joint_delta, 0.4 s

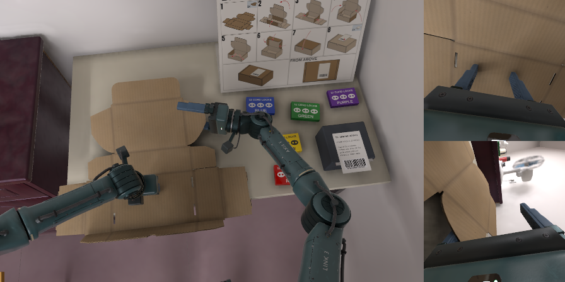R joints 57 38 -69 50 -9 53 -24, 645 -189 867, 46 89 -4, -6 7 100, 108. L joints 95 6 -116 82 90 -61 65, 494 -20 796, 16 -3 -99, -20 -98 0, 70. Torso joints 328. Base. Camera 210 -143 1709, 37 -10 -92, -30 -96 -1

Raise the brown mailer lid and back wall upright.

R502502537483485637268474 L490495493492492508502501 B500500500
